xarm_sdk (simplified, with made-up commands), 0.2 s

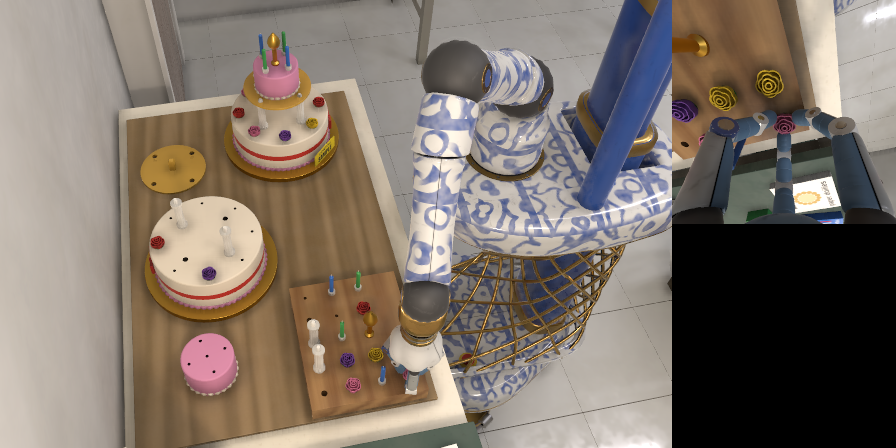R 341 376 63, 0 0 -100, -68 74 0, 21, tips 0 -18 146, 17 9 146, -15 9 146. Base. Camera 580 899 1217, -12 -60 -79, -98 19 0
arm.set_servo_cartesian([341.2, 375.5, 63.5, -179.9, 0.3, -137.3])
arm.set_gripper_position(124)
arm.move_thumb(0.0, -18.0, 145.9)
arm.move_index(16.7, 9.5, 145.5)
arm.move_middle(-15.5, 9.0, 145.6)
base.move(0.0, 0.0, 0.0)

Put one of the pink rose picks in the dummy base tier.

arm.set_gripper_position(33)
arm.move_thumb(0.0, -6.8, 140.8)
arm.move_index(2.4, 0.9, 137.9)
arm.move_middle(-1.1, 0.3, 137.3)
base.move(0.1, 0.1, 0.0)
